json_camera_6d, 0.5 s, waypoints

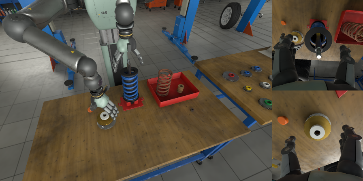R -185 122 711, 1 70 72, 96 19 -21, 126, tips 0 -76 145, 23 74 147, 0 74 147, -23 74 147. L -42 -137 657, 2 70 72, 95 -23 20, 126, tips 0 76 145, 23 -74 147, 0 -74 146, -23 -74 147. Base. Camera 686, -2 -70 -72
{"right": {"position": [-0.185, 0.122, 0.711], "rotation": [0.281, -0.690, 0.667, 0.960, 0.193, -0.205], "gripper": 0.126, "thumb": [0.000, -0.076, 0.145], "index": [0.023, 0.074, 0.147], "middle": [0.000, 0.074, 0.147], "ring": [-0.023, 0.074, 0.147]}, "left": {"position": [-0.042, -0.137, 0.657], "rotation": [-0.303, -0.681, 0.667, 0.953, -0.229, 0.199], "gripper": 0.126, "thumb": [0.000, 0.076, 0.145], "index": [0.023, -0.074, 0.147], "middle": [0.000, -0.074, 0.146], "ring": [-0.023, -0.074, 0.147]}, "base": [0.000, 0.000, 0.000]}

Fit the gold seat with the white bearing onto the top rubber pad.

{"right": {"position": [-0.184, 0.122, 0.711], "rotation": [0.281, -0.690, 0.667, 0.960, 0.193, -0.205], "gripper": 0.126, "thumb": [0.000, -0.075, 0.145], "index": [0.023, 0.074, 0.147], "middle": [0.000, 0.074, 0.147], "ring": [-0.023, 0.074, 0.147]}, "left": {"position": [-0.042, -0.141, 0.653], "rotation": [-0.278, -0.688, 0.671, 0.960, -0.212, 0.181], "gripper": 0.126, "thumb": [0.000, 0.076, 0.145], "index": [0.023, -0.074, 0.147], "middle": [0.000, -0.073, 0.146], "ring": [-0.023, -0.074, 0.147]}, "base": [0.000, 0.000, 0.000]}
